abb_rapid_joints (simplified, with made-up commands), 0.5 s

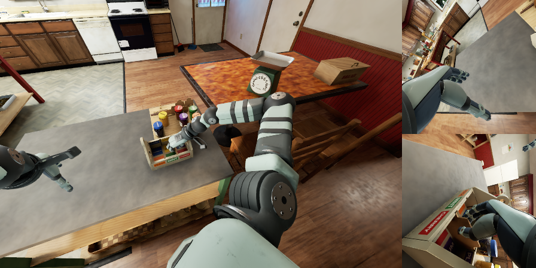R joints 125 78 35 114 24 -5 -127, 469 -302 68, 34 -7 -94, 43 90 8, 16, tips 13 25 105, 20 54 105, 6 52 105, -9 34 54. L joints 153 7 47 109 45 -13 7, 499 49 280, 0 0 -100, -100 0 0, 81, tips 13 10 103, 18 -89 104, 3 -89 105, -11 -90 102. Torso joints 668. Base. Head -50 48. Camera 104 -62 639, 43 -51 -74, -77 -64 0
T_ROB_R: MoveAbsJ [124.5,78.3,35.5,114.5,23.5,-5.4,-126.6], v10, fine, tool0;
T_ROB_R: g_MoveTo 15.6;
T_ROB_R: Set_thumb [12.5,25.2,104.8];
T_ROB_R: Set_index [19.9,54.3,105.4];
T_ROB_R: Set_middle [5.7,52.4,105.3];
T_ROB_R: Set_ring [-8.5,33.8,54.0];
T_ROB_L: MoveAbsJ [152.9,7.2,47.0,109.1,45.5,-12.8,6.9], v10, fine, tool0;
T_ROB_L: g_MoveTo 80.6;
T_ROB_L: Set_thumb [12.6,10.3,103.3];
T_ROB_L: Set_index [17.8,-89.0,104.3];
T_ROB_L: Set_middle [3.4,-89.5,105.3];
T_ROB_L: Set_ring [-10.6,-90.1,102.1];
Set_torso [667.9];
Set_base [0.0,0.0,0.0];
Set_head [-50.0,48.0];

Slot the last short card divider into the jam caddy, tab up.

T_ROB_R: MoveAbsJ [134.4,80.7,38.5,116.9,34.9,-8.1,-122.6], v150, fine, tool0;
T_ROB_R: g_MoveTo 14.1;
T_ROB_R: Set_thumb [13.0,26.3,104.7];
T_ROB_R: Set_index [19.6,52.8,105.0];
T_ROB_R: Set_middle [5.7,52.5,105.3];
T_ROB_R: Set_ring [-8.6,33.8,54.5];
